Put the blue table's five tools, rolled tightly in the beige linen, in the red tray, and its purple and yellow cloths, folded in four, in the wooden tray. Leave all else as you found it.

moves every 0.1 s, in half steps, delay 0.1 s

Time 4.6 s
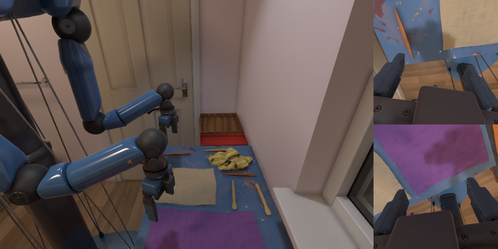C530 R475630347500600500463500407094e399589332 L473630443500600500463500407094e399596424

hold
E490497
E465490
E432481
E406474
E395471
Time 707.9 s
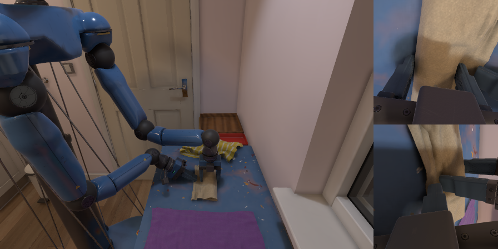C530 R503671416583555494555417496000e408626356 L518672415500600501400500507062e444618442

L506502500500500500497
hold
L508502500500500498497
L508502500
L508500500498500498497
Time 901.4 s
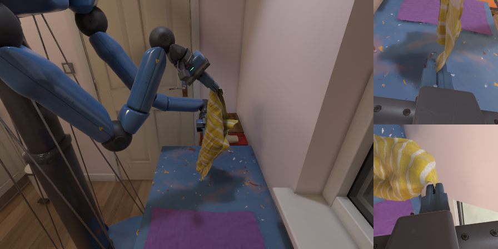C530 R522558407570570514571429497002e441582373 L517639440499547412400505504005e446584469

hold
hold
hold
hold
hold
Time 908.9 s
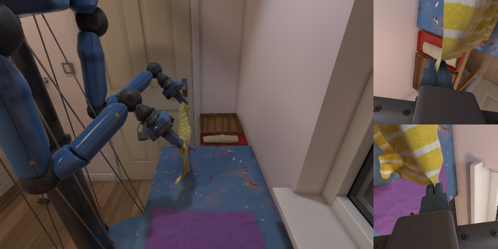C530 R490603388564577501577436497002e396593343 L494603479563577494423564504005e393592449

hold
R498500500
hold
hold
hold
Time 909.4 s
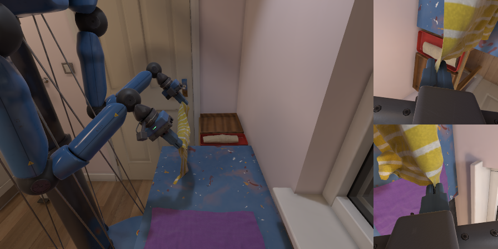C530 R489603388564577501577436497002e395593343 L494603479563577494423564504005e393592449

R500504500 L500504498
R500516500e500516500 L500516498e496516498
R500532500e500534500 L498532500e498532498
R500542500e498542498 L500542500e496540498
R500544500e498540498 L502544500e496538498
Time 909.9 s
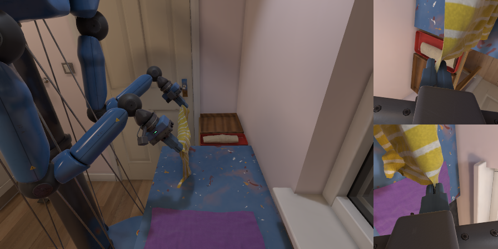C530 R489610388564577501577436497002e395599343 L493610479564577494423564504005e392598448

R500540500e498538498 L500540502e498538498
R500528500e504538502 L500528502e502538502
Re504524504 L500510500e504524502
hold
hold
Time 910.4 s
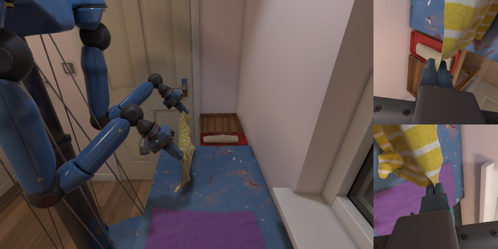C530 R489616388564577501577436497002e396606343 L494616479564577494423564504005e393605449

hold
hold
hold
R522504499500502502500 L520504499500498502500
R544508498500502504500 L542508498500498504500
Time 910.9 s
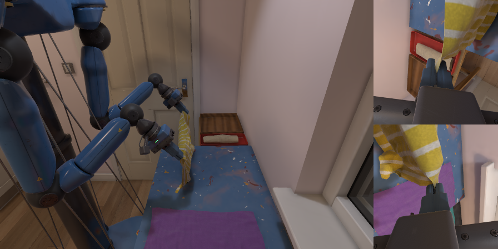C530 R491616388564577501577436497002e397606344 L495616479563577494423563503005e394605450

R552510498498502506500 L550512498502500506500
R552514500498502506500 L550514500502500506500
R548516500500502506500 L548514500500498504500
R546516498500500506500 L546516498500498504500
R544518496498500506500 L544518496502498506500
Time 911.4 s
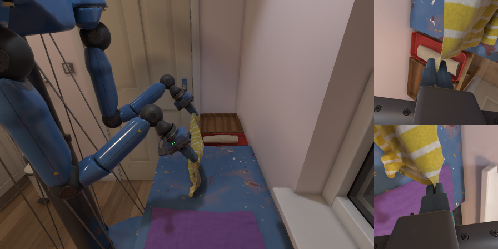C530 R507621388558581499581442496002e408606352 L510621478559581496419559503005e406607456

R544522498498500506500 L544522498502500506500
R546526498500502506500 L544528498500500506500
R546530498500502506500 L544532498500500506500
R544534498498500506500 L544532498502500506500
R542536498500500506500 L544534498502498508500
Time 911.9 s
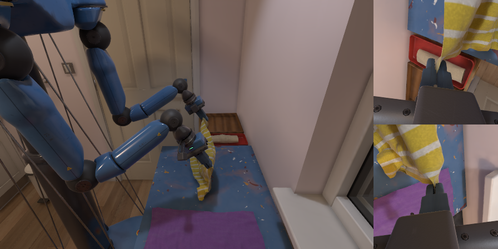C530 R518629387553585498584447496002e418605356 L522629478554584497416554503005e417606459

R542536498500500506500 L542536498500498508500
R542536498498500506500 L542536498500500506500
R542538498500500506500 L542538498502500504500
R542540498500500506500 L544540500500500504500
R542540498500500504500 L544542500500500506500
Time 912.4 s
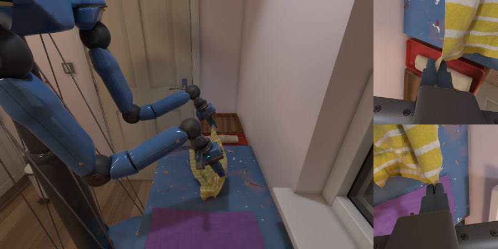C530 R530640387548588498588452496002e429602359 L534640477549587498413549503005e429604461

R544542498500500504500 L542542498500500506500
R542544498500500506500 L542542496500500506500
R540542498500500506500 L540542498500500504500
R538540496500500504500 L538540500500500504500
R536538496500500504500 L536540498500500506500
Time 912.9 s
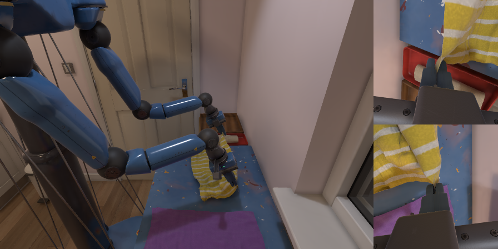C530 R543653386543590498590457496002e441597362 L547653477543590498410543503005e441600463

R532536499500500504500 L534536499
R532536499500500504500 L532534499500500502500
R530534499500500504500 L530534499500500504500
R530532499500500504500 L528532499
R528532499 L528530499500500502500
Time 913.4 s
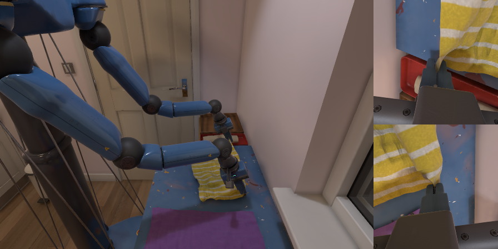C530 R551662386540592498592460496002e453589364 L555662477540592498408540503005e454593464

R526530499502500502500 L526530499500500502500
R524528499500500504500 L524528499500500504500
R520524499500500504500 L520526499
R510514500 L512514499
hold
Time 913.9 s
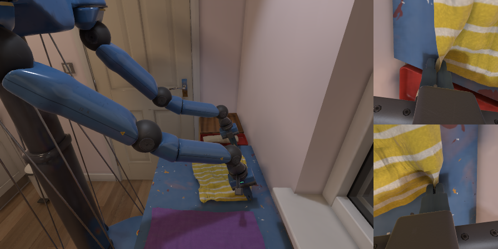C530 R557670386538593498593462496002e467577367 L561670476538593498408538503005e465585466

hold
hold
R498500500
hold
hold
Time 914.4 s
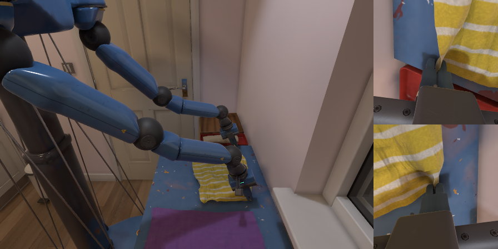C530 R557669385538593498592462496002e467577367 L561669476538592498408538503005e465585466

R500498500 L500498500
R498488500500496500500 L496484500500496500500
R492478498500494498500 L492468498500492498500
R488472499500492496500 L486462499500492496500
R486472499500492496500 L482462499500492498500
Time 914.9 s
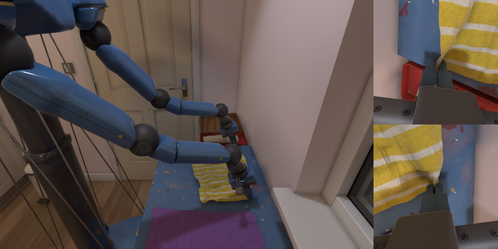C530 R556665385540592500592460501002e461584365 L559663476539592500408539499005e460590464

R486476499500492498500 L480464499500492498500
R486478499500492498500 L478468499502492496500
R482476499500496496500 L474470499
R478476499 L470468497500500498500
R472476499500500498500 L462468498500500498500
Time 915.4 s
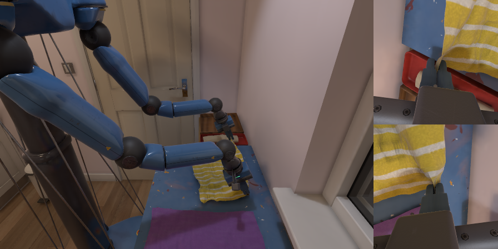C530 R550658385542591502591458504002e451592362 L551653476542591503409542495005e449596463

R468478499500498496500 L458470498500500496500
R466482497 L454476498500500496500
R468488497500500498500 L452484498
R466494497500500496500 L452492498500500498500
R464498498500500496500 L452496496500500496500
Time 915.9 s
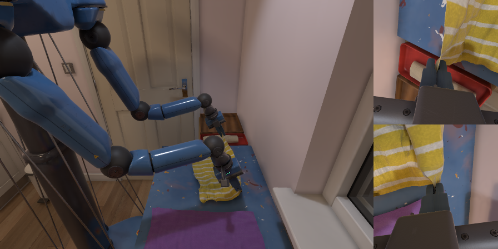C530 R542654385545589502589455505002e439598360 L540649475544590503411544495005e435602461

R462498500502500496500 L448498496500500496500
R462498500502500496500 L446498498500500496500
R462498498500500496500 L446498498500500494500
R464500498500500496500 L450500496
R466504497500500494500 L454504496502500496500
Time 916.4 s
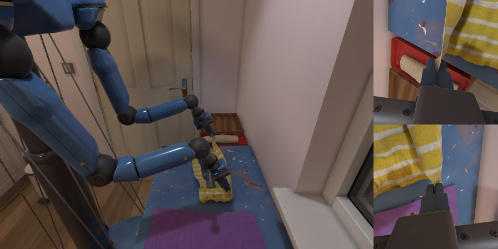C530 R531654384548588503587452505002e427603357 L525648474548588503413548495005e418606458

R470506499500500494500 L456510498502500494500
R472510499500500494500 L460516498500500494500
R472514499500500494500 L462520498500500494500
R472518499500500494500 L462522498500500494500
R476518499502500494500 L466522497500500494500
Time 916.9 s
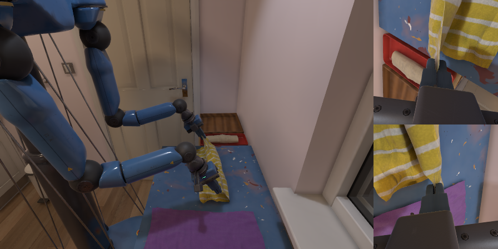C530 R523657384553585502584447505002e417605354 L513653473553585503416553495005e404607456

R478518499502500494500 L470524499502500494500
R480518499500500494500 L472526499502500494500
R484518499500500494500 L476526497500500494500
R486518499500500494500 L482524499500500494500
R492512498 L490514500500500496500
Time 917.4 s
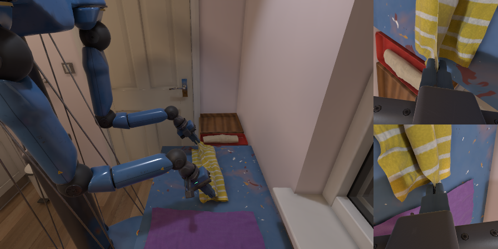C530 R518663384558581503581442504002e410606352 L506660473558581503419558495005e394606453

R498504500500500498500 L496504500
hold
hold
hold
hold
R502498500
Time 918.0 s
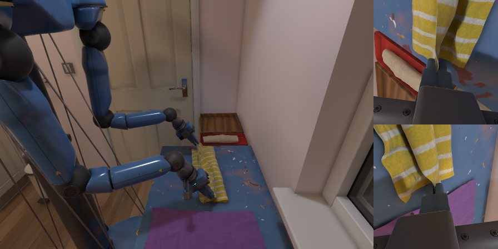C530 R518663384559581503581441504002e410606352 L506660473559581503419559495005e394606453

hold
R502500500
hold
hold
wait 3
R494508498500500498500 L492516498500500498500
